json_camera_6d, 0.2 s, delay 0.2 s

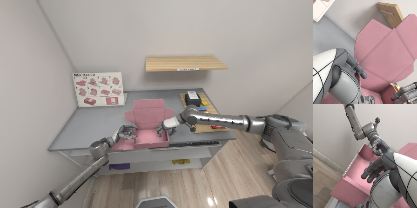R 63 203 694, -16 74 65, -98 -6 -17, 57, tips 13 15 134, 25 88 136, 7 87 135, -11 88 131. L -137 185 696, 99 6 15, 7 66 -75, 25, tips 14 -22 134, 18 -81 136, 7 -47 79, -11 -44 70. Base. Head -7 42. Camera 681, 0 -74 -68
{"right": {"position": [0.063, 0.203, 0.694], "rotation": [0.082, 0.669, -0.739, -0.984, -0.063, -0.166], "gripper": 0.057, "thumb": [0.013, 0.015, 0.134], "index": [0.025, 0.088, 0.136], "middle": [0.007, 0.087, 0.135], "ring": [-0.011, 0.088, 0.131]}, "left": {"position": [-0.137, 0.185, 0.696], "rotation": [0.141, -0.749, -0.648, 0.072, 0.660, -0.748], "gripper": 0.025, "thumb": [0.014, -0.022, 0.134], "index": [0.018, -0.081, 0.136], "middle": [0.007, -0.047, 0.079], "ring": [-0.011, -0.044, 0.070]}, "base": [0.000, 0.000, 0.000], "head": [-0.120, 0.739]}

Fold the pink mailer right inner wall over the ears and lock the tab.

{"right": {"position": [0.080, 0.195, 0.688], "rotation": [0.078, 0.666, -0.742, -0.892, -0.286, -0.351], "gripper": 0.056, "thumb": [0.013, 0.015, 0.134], "index": [0.025, 0.087, 0.136], "middle": [0.006, 0.088, 0.135], "ring": [-0.011, 0.089, 0.131]}, "left": {"position": [-0.137, 0.188, 0.698], "rotation": [0.141, -0.751, -0.645, 0.074, 0.658, -0.750], "gripper": 0.028, "thumb": [0.013, -0.020, 0.134], "index": [0.016, -0.082, 0.136], "middle": [0.007, -0.047, 0.079], "ring": [-0.011, -0.044, 0.069]}, "base": [0.000, 0.000, 0.000], "head": [-0.117, 0.740]}
